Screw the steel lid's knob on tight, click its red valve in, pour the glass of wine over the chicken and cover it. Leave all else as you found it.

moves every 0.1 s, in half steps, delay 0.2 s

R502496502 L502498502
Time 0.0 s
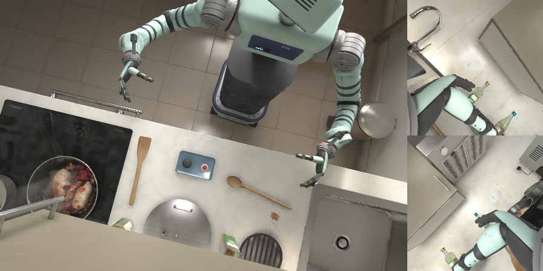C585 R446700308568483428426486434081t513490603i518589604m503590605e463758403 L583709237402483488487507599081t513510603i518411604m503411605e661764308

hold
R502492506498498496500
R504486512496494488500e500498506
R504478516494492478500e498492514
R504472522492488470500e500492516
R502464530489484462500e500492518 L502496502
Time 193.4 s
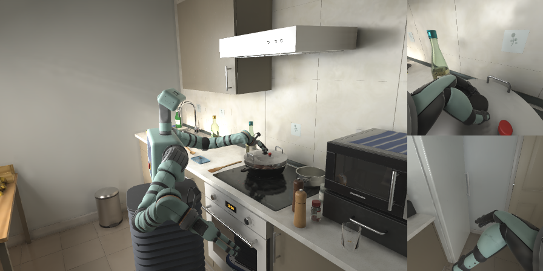C516 R510639427564569533546501411081t513490603i518588604m503590605e435651481 L593657689570571488484500401030t513486605i518443605m503445605e493645700

hold
hold
hold
hold
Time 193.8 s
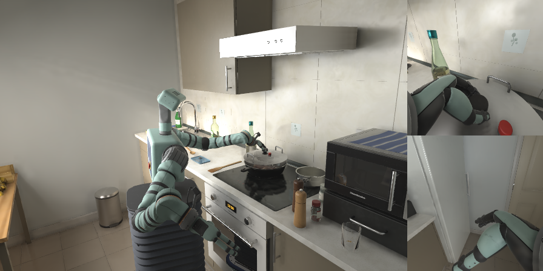C516 R510639427564569533546501411081t513490603i518588604m503590605e435651481 L594657689570571488484500401030t513486605i518443605m503445605e493645700

hold
hold
hold
hold
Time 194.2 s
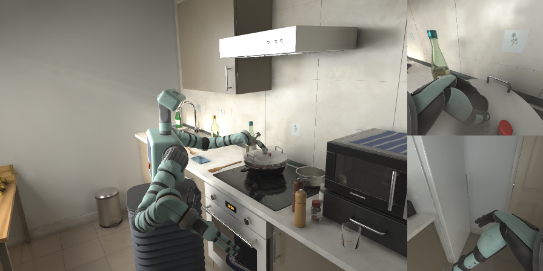C516 R510639427564569533546501411081t513490603i518588604m503590605e435651481 L594657689570571488484500401030t513486605i518443605m503445605e493645700

hold
hold
hold
hold
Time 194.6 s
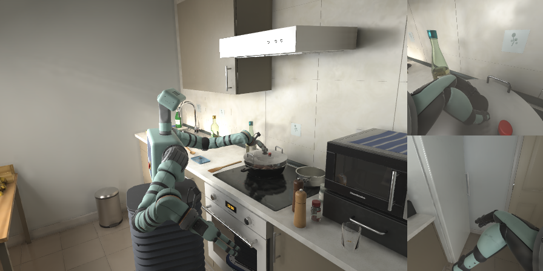C516 R510639427564569533546501411081t513489603i518588604m503590605e435651481 L594657689570571488484500401030t513486605i518443605m503445605e493645700

hold
hold
hold
hold
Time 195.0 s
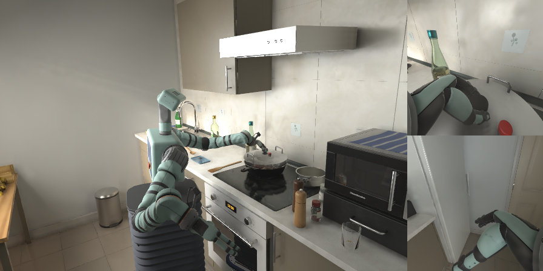C516 R510639427564569533546501411081t513490603i518588604m503590605e435651481 L594657689570571488484500401030t513486605i518443605m503445605e493645700

hold
hold
hold
hold
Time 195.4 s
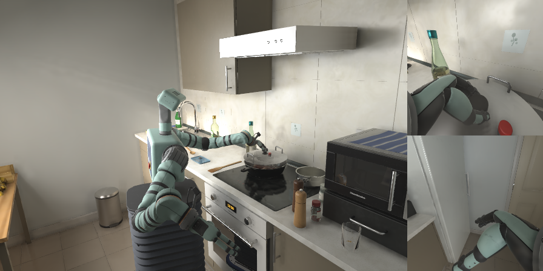C516 R510639427564569533546501411081t513490603i518588604m503590605e435651481 L594657689570571488484500401030t513486605i518443605m503445605e493645700

hold
hold
hold
hold
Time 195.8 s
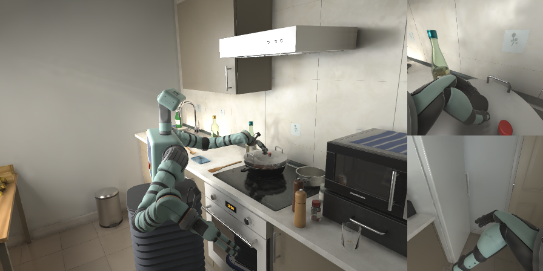C516 R510639427564569533546501411081t513490603i518588604m503590605e435651481 L594657689570571488484500401030t513486605i518443605m503445605e493645700

Lt503477494m500507497
L497496500
L496502499e501496501
L497510497
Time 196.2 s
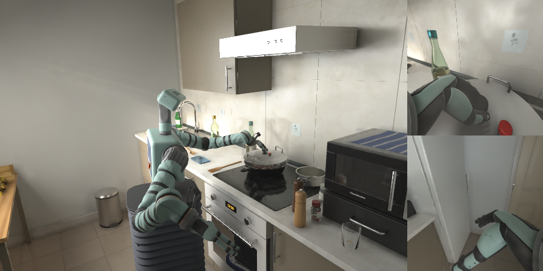C516 R510639427564569533546501411081t513490603i518588604m503590605e435651481 L594657689570571488484500401030t513486605i518443605m503445605e493645700

L497518497
L496522496
L496518499
L496514501
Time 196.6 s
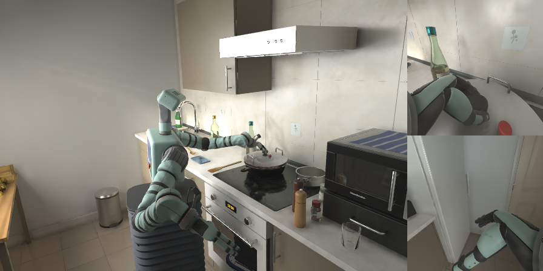C516 R510639427564569533546501411081t513490603i518588604m503590605e435651481 L594661688570571488484500401029t512486605i518443605m503445605e492646699

L496510501
L494506500
hold
hold
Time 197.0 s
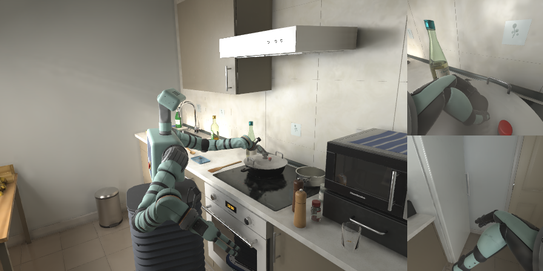C516 R510639427564569533546501411081t513490603i518588604m503590605e435651481 L594665687570570488484500401029t513486605i518443605m503445605e492647699

hold
L497500503
hold
hold
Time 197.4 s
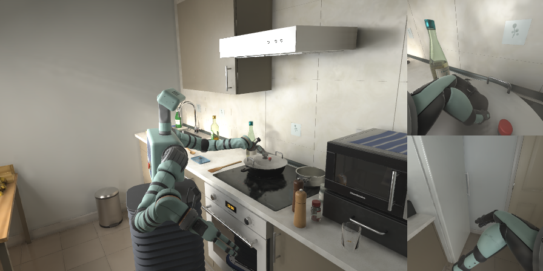C516 R510639427564569533546501411081t513490603i518588604m503590605e435651481 L594665687570570488483500401029t514485604i518443606m503446605e492647699

hold
hold
hold
Lt501478494m501505498
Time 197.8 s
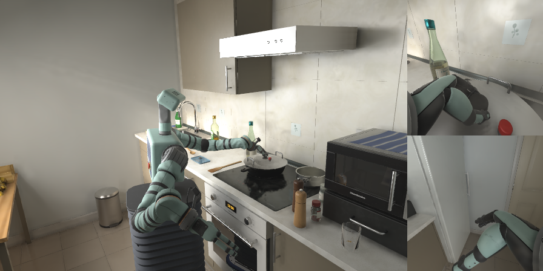C516 R510639427564569533546501411081t513490603i518588604m503590605e435651481 L594665687570570488483500401029t514486604i518443606m503446605e492647699

hold
hold
L497494503
hold
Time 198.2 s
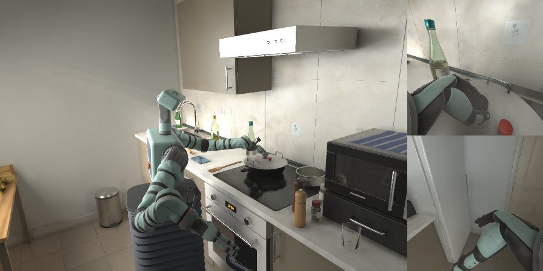C516 R510639427564569533546501411081t513490603i518588604m503590605e435651481 L594665687570570488483500401029t514486604i518443606m503446605e492647699

hold
hold
L496494501
Lt500477495
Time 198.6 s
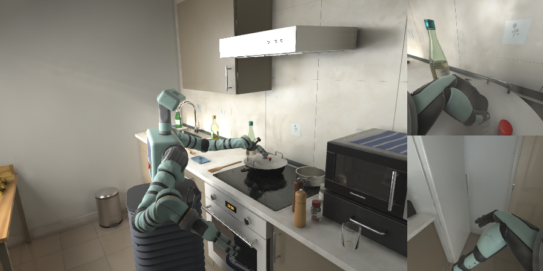C516 R510639427564569533546501411081t513490603i518588604m503590605e435651481 L594665688570570488484500401029t513486604i518443605m503445605e492647699

hold
hold
L496494501
hold
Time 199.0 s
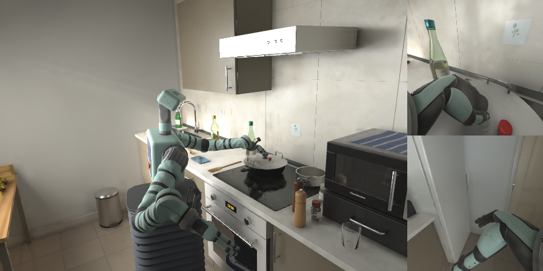C516 R510639427564569533546501411081t513490603i518588604m503590605e435651481 L594665688570570488484500401029t513486604i518443605m503445605e492647699

hold
hold
L496498501t501482496i499514496m501505498
L497500500t500493499i500505499m500502499
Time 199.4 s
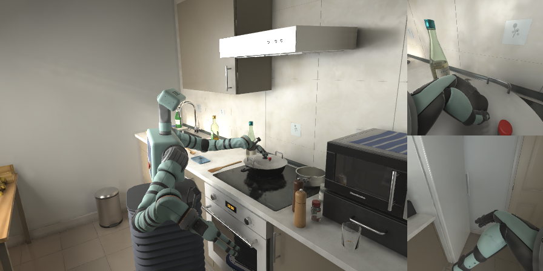C516 R510639427564569533546501411081t513490603i518588604m503590605e435651481 L594665688570570488484500401029t513486605i518443605m503445605e492647699

L497502500t500501500i500499500m500499500
Lt500501500i500499500m500499500
Lt499502500i500499500m500498500
Lt499502500i500499500m500498500
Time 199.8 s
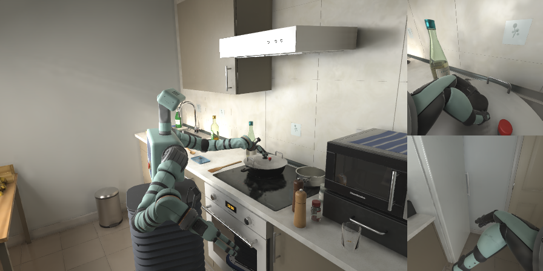C516 R510639427564569533546501411081t513490603i518588604m503590605e435651481 L593665687570570488484500401032t514487605i518441606m503444605e492648699

L499498501t499505500i500495500m500494500
Lt500508500i499488499m500487500
Lt500511500i499485499m500483500
Lt500508500m500486500
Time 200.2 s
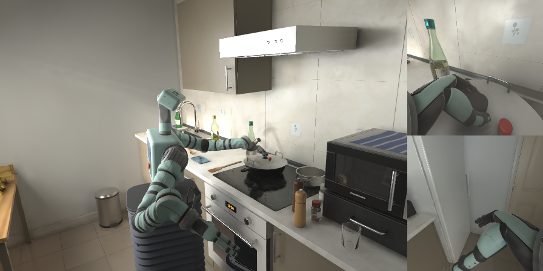C516 R510639427564569533546501411081t513490603i518588604m503590605e435651481 L594666687570571488484500401040t513491605i518437606m503440605e492648699

Lt500503500i500494500
hold
Lm501499500
hold
